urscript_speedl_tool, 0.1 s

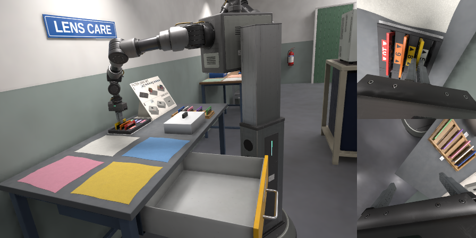R 237 163 1742, 0 100 0, -86 1 -52, 110. L -404 383 1401, 0 100 0, -92 0 39, 5. Base. Camera 1288, -3 28 96, 99 10 0

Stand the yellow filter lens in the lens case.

speedl(in_tool([0.000, 0.000, 0.000, 0.00, 0.00, 0.00]), a=5) # right
rq_move(0) # right
speedl(in_tool([0.005, 0.007, 0.028, 0.00, 0.00, 0.00]), a=5) # left
rq_move(255) # left
set_base([0.000, 0.000, 0.00])
